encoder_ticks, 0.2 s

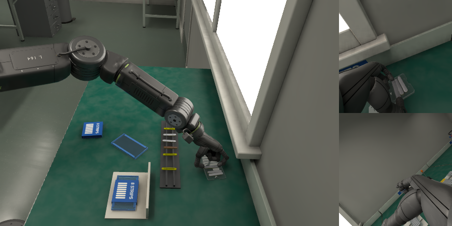R joints 45 43 -32 121 82 -37 74, 486 -29 322, -15 98 -10, 98 16 8, 81, tips 13 -10 103, 18 89 104, 3 90 105, -11 90 102, -24 88 86. L joints 69 93 -99 62 99 -24 41, 396 744 18, 30 -17 -94, -45 -89 1, 25, tips 13 -14 90, 13 -66 91, 5 -36 57, -8 -34 51, -18 -34 46. Torso joints 650. Base. Camera 740 303 630, -63 49 -61, 58 81 5
2565,2532,1689,3420,2982,1625,2890,81,13,-10,103,18,89,104,3,90,105,-11,90,102,-24,88,86,2836,3103,921,2757,3178,1780,2513,25,13,-14,90,13,-66,91,5,-36,57,-8,-34,51,-18,-34,46,650,0,0,2048

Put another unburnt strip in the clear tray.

2564,2533,1689,3421,2984,1625,2890,81,13,-10,103,18,89,104,3,90,105,-11,90,102,-24,88,86,2827,3069,909,2694,3239,1795,2460,22,13,-15,91,13,-63,91,5,-36,57,-8,-34,51,-18,-34,46,650,0,0,2048
